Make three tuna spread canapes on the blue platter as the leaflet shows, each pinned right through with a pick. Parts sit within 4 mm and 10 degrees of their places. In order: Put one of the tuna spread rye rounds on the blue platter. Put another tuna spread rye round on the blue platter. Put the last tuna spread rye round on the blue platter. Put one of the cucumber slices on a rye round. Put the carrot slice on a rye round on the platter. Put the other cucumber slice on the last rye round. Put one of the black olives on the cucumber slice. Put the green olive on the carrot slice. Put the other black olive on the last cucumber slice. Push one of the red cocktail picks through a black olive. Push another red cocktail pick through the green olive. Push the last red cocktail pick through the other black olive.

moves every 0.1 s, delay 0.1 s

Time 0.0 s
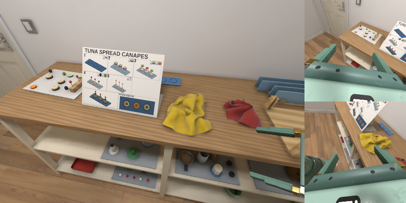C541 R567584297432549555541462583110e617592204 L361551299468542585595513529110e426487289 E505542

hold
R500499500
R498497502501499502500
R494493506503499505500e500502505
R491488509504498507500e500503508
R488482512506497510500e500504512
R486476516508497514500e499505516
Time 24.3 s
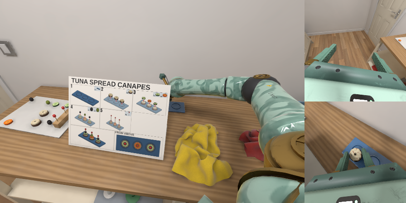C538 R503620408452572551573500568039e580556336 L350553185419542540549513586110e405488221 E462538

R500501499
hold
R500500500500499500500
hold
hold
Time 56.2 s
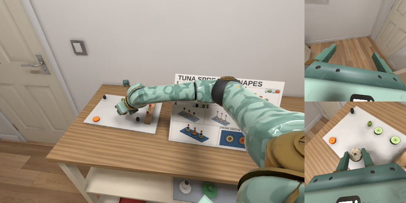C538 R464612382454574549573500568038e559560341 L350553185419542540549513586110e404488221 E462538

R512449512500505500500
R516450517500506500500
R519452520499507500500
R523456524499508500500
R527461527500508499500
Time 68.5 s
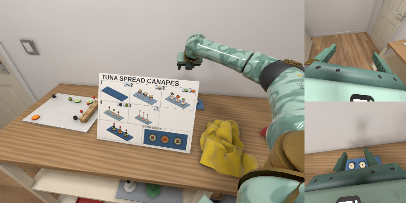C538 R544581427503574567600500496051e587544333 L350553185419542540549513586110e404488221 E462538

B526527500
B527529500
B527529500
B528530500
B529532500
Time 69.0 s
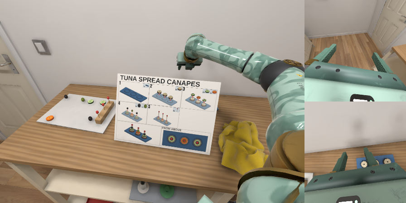C538 R545581427503574567600500496051e585544333 L350553185419542540549513586110e402488221 E462538

B530532500
B531533500
B531534500
B532534499
B532533500
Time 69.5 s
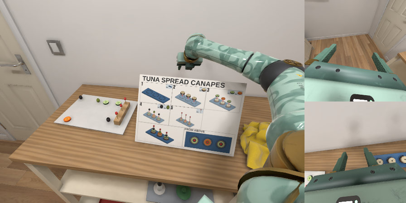C538 R545581427503574567600500496051e587544333 L350553185419543540549513586110e404488221 E462538

B532534500
B532534500
B531534500
B531533500
B531533500
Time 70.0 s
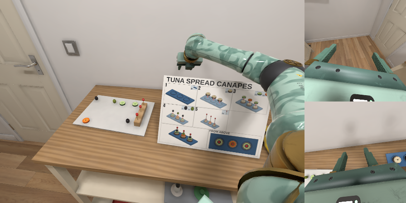C538 R545581427503574567600500496051e587544333 L350553185419543540549513586110e405488221 E462538

B530532500
B529531500
B529531500
B528530500
B526528500
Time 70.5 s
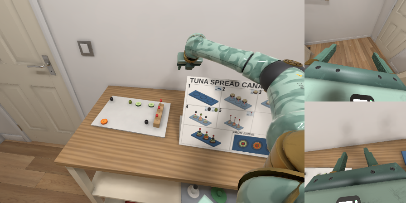C538 R545581427503574567600500496051e585545334 L350553185419543540549513586110e402488221 E462538

B525527500
B524525499
B523524499
B521523500
B519521500
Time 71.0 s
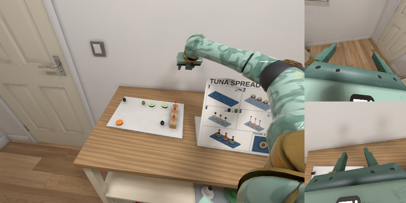C538 R545581427503574567600500496051e587544333 L350553185419542540549513586110e404488221 E462538

B517518500
B516516500
B514515500
B512513500
B510511500
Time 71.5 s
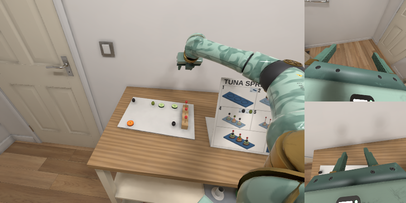C538 R545581427503574567600500496051e587544333 L350553185419543540549513586110e404488220 E462538

B508509500
B506507500
B504504500
hold
hold
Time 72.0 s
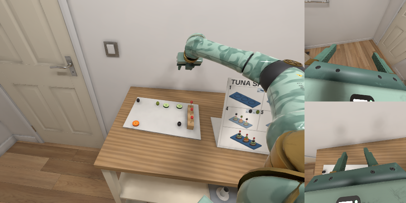C538 R545581427503574567600500496051e587545333 L350554185419543540549513586110e405488221 E462538

hold
hold
hold
R495501496500499500500
R491503491500498500500
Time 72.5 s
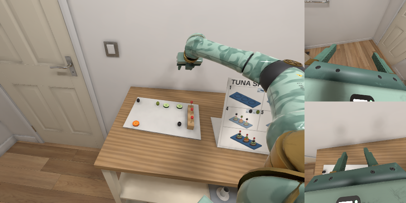C538 R545581427503574567600500496051e587545333 L350553185419542540549513586110e404488221 E462538

R486508486501496500500
R481514483501494500500
R477524481501490500500
R475534480501487501500
R476540480501485501500
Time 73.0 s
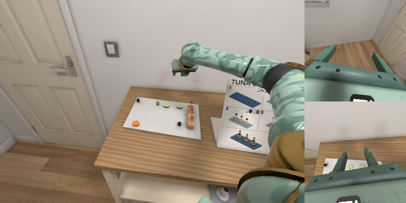C537 R536587420496573568600500506051e590546332 L350553185419542540549513586110e404488221 E462538

R477543481501485500500
R480544483501485500500
R483542486501486501500
R488536489501490501500
R491529491501493500500
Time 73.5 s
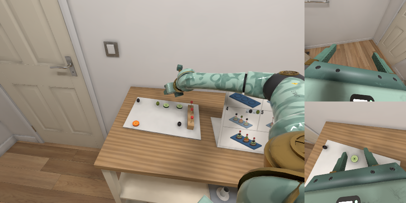C538 R524610411477571566595500532051e591552331 L350553185419543540549513586110e404488221 E462538

R494520494500495500500
R497513497500497500500
R499506498
R500502499
hold
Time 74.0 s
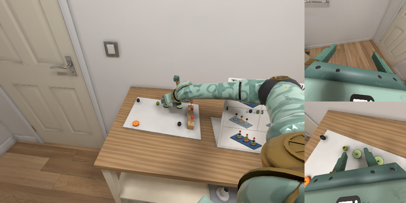C538 R521621408472571565592500540051e589555331 L350553185419542540549513586110e404488221 E462538

hold
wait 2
R498504504
R496509509
R497514508
R499516504
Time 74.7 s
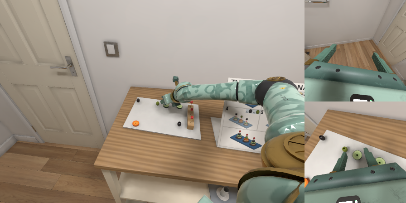C537 R520623410472571565592500540051e587556332 L350553185419542540549513586110e404488221 E462538

R500514501
R500510500
R500505500
R500502500
hold
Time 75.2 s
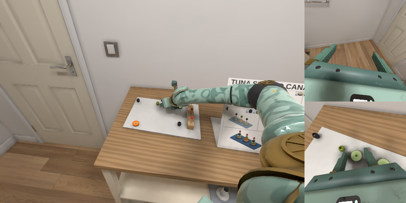C538 R520629411472571565592500539051e584559333 L350553185419542540549513586110e404488221 E462538

hold
R501500499500500500477
hold
R500499500
hold
hold
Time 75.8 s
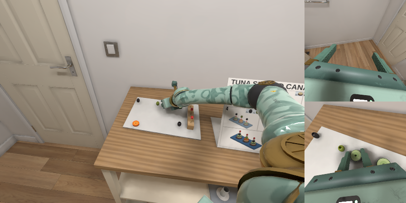C538 R520629411472571565592500539032e584560333 L350553185419542540549513586110e404488221 E462538

R500494500500500500496
R500487500
R500478500
R500470500500499500500
R499462499500497500500
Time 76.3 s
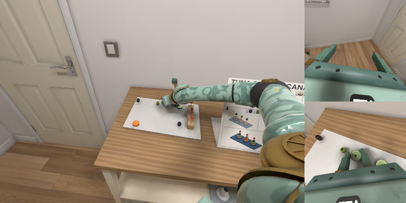C538 R520626411472571565592500539032e586557332 L350553185419542540549513586110e404488221 E462538

R498455500500496500500
R496451500500494500500
R494449500500492500500
R493449500500491500500
R491449501499491500500
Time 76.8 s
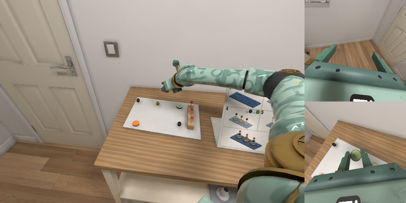C538 R518600411466571562588500548032e591549331 L350553185419542540549513586110e404488221 E462538

R488450501499491500500e497485503
R485452501500491500500e493487505
R481455502500492500500
R477461503500494500500
R474473504500496500500
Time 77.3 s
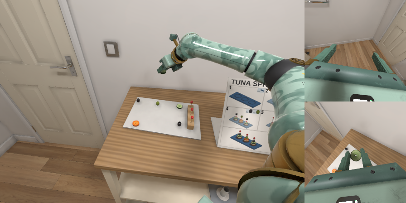C537 R511573412456571555578500562032e588543333 L350553185419542540549513586110e404488221 E462538

R474485503
R480495503501499500500
R488501502
R495502501
hold
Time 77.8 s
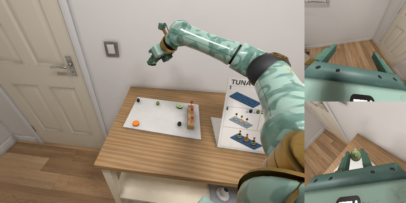C538 R500566413454571553575500566032e579541338 L350553185419543540549513586110e405488221 E462538

hold
hold
hold
B498498500
B496495500
B494492500
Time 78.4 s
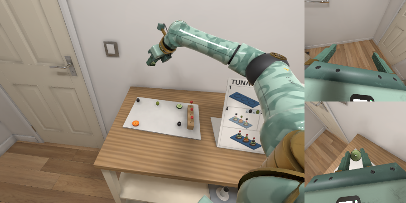C538 R499566413454571553575499566032e579541338 L350554185419543540549513586110e405488221 E462538

B492490500
B490487500
B488485500
B485483500
B483480500
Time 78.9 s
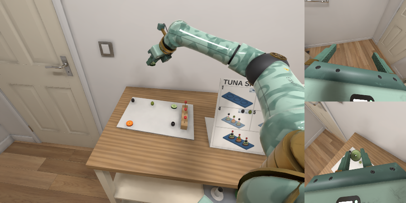C538 R499567413454571553575500566032e577541338 L350553185419543540549513586110e403488221 E462538

B482477500
B481475500
B479474500
B477472500
B475470500
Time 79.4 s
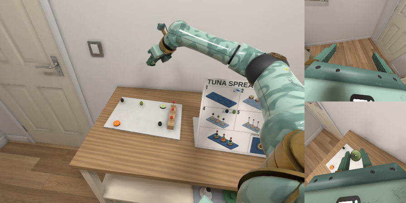C538 R499567413454571553575500566032e576541338 L350553185419543540549513586110e403488220 E462538

B474468500
B473466500
B472465500
B471464500
B470463500
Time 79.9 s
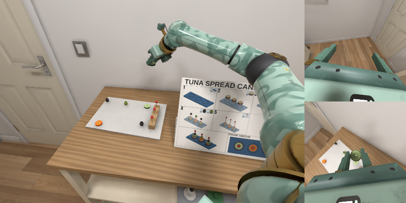C538 R499567413454571553575500566032e576541338 L350553185419543540549513586110e402488221 E462538

B469462500
B469461500
B468460500
B468460500
B468460500
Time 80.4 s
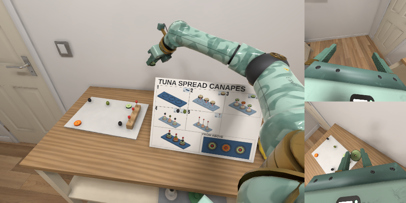C538 R499567413454571553575500566032e575541338 L350553185419543540549513586110e402488221 E462538

B467460500
B467460500
B468460500
B468461500
B469461500
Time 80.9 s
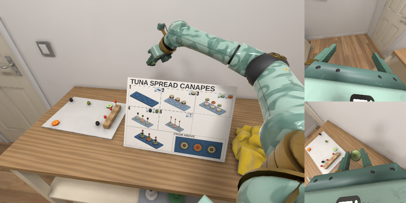C537 R499566413454571553575500566032e578542338 L350553185419542540549513586110e404488221 E462538

B470462501
B470463501
B471464500
B472465500
B473467500
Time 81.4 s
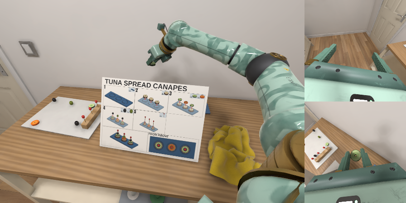C537 R499566413454571553575500566032e576541338 L350553185419542540549513586110e402488221 E462538

B474469500
B476470500
B477472500
B479474500
B481476500
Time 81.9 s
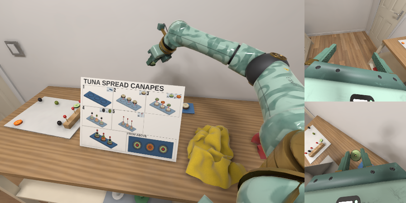C538 R499566413454571553575500566032e578541338 L350553185419542540549513586110e404488221 E462538

B482478500
B484480500
B486483500
B488485500
B490488500
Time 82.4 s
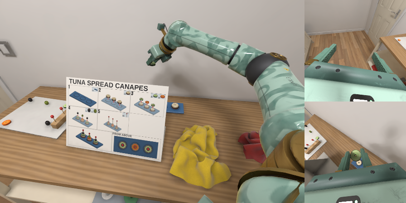C538 R499566413454571553575500566032e577541338 L350553185419542540549513586110e403488221 E462538

B492490500
B494493500
B497496500
B499498500
hold
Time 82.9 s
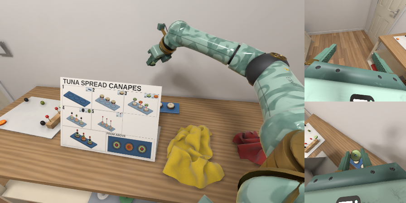C537 R499566413454571553575500566032e578542338 L350553185419542540549513586110e404488221 E462538

hold
hold
R500504497
R499509494
R499517493
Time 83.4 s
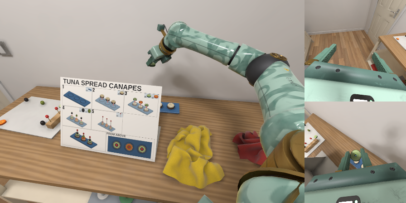C537 R499567413454571553575500566032e578542338 L350553185419542540549513586110e404488221 E462538

R498524493500499500500
R499533493
R499539493500499500500
R499543494
R499544494500499500500
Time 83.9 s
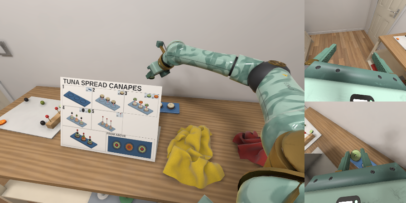C538 R498584409453571553575499567032e581546337 L350553185419543540549513586110e404488221 E462538

R499544494
R499544494500499500500
R499543495500498500500
R499540496
R500534497
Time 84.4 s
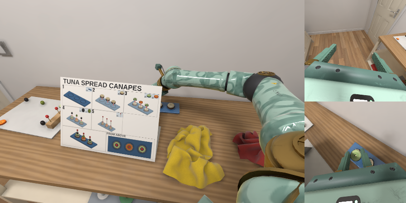C538 R497606407452571552573500568032e580554336 L350553185419543540549513586110e404488221 E462538

R500527497
R500518498
R500511499
R500505499
hold
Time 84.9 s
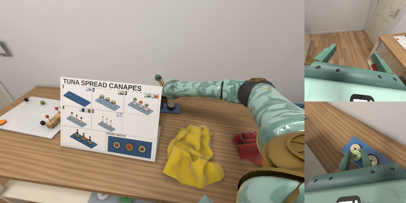C538 R497620406452571552573500568032e578559336 L350553185419542540549513586110e404488221 E462538

hold
R501500500
R500500501
R496500505e494497503
R491500510
R489503512
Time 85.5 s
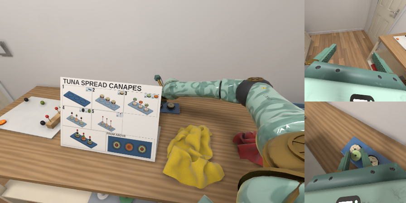C537 R496620407452571552573500568032e577559336 L350553185419542540549513586110e404488221 E462538

R489506512
R493506508
R497507504
R500505501
R500502500500500500520
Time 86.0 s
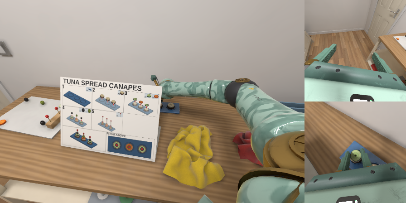C538 R492624412452571552573500568032e570561338 L350553185419542540549513586110e405488221 E462538

hold
hold
hold
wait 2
R500494499
R500487499
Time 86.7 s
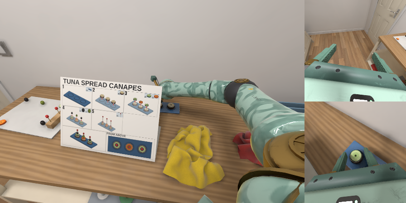C538 R492624412452571552573500568052e569561338 L350553185419542540549513586110e405488221 E462538

R500479500
R500472500
R500464500
R498456500
R496452500
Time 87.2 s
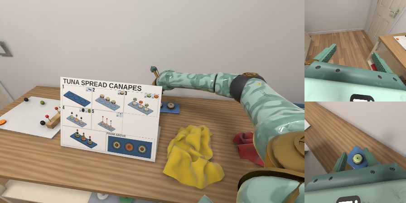C538 R492609412452571552573500568052e572556339 L350553185419542540549513586110e404488221 E462538

R494452500
R492452501499500500500
R490452500499500499500
R486453500499500499500
R482455500
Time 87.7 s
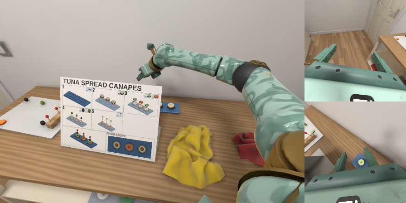C538 R487583412452572551573500568052e572548340 L350553185419542540549513586110e404488221 E462538

R476461500e476481507
R471468500e472484506
R471480500
R474491500
R481499500500501500500
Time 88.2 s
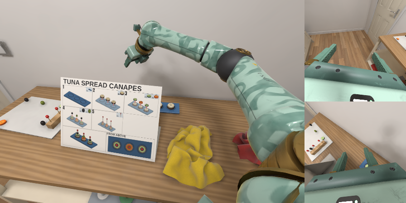C537 R473567412452572550573500569052e559540343 L350554185419542540549513586110e404488221 E462538

R488502500
R494502500
hold
hold
hold
hold
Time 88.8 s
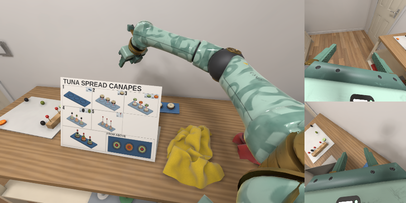C538 R469568412453572551573500568052e553540344 L350554185419542540549513586110e404488221 E462538

B502502500
B504505500
B506507500
R499499499 B508509500
B510511500
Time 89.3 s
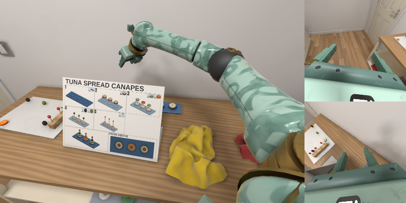C537 R469568412453572551573500568052e554540344 L350554185419542540549513586110e405488221 E462538

B512514500
B514516500
B516518500
B518520500
B520522500
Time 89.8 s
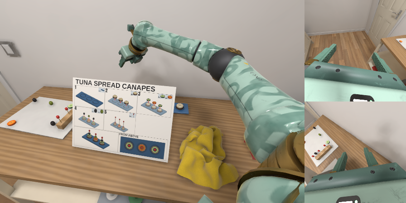C538 R469568412453572551573500568052e554540344 L350554185419542540549513586110e406488221 E462538

B521524500
B522525500
B524526500
B525528500
B526529500
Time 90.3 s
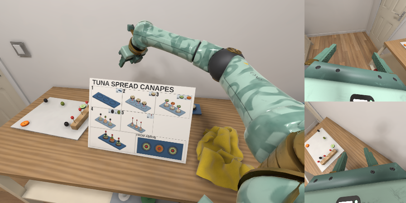C537 R469568412453572551573500568052e555540344 L350554185419542540549513586110e406488221 E462538

B527530500
B528531500
B528532499
B529532499
B529533500
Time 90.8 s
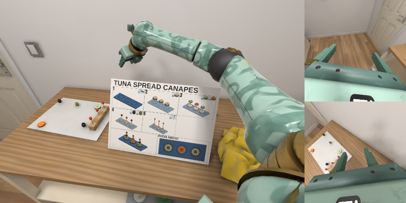C538 R469568412453572551573500568052e555540344 L350554185419543540549513586110e407488220 E462538

B529533500
B529533500
B529532500
B529532500
B528532500
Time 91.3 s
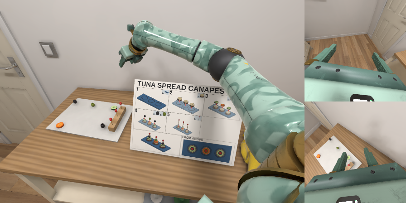C537 R469568412453572551573500568052e555540344 L350554185419543540549513586110e407488221 E462538

B527531500
B527530500
B526529500
B525528500
B524526500
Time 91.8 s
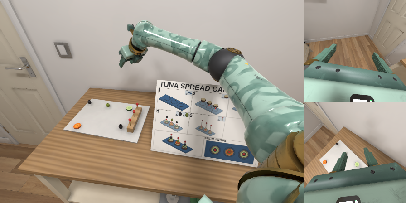C538 R469568412453572551573500568052e555540344 L350554185419543540549513586110e407488220 E462538

B522525500
B520523500
B519521500
B518520500
B516518500
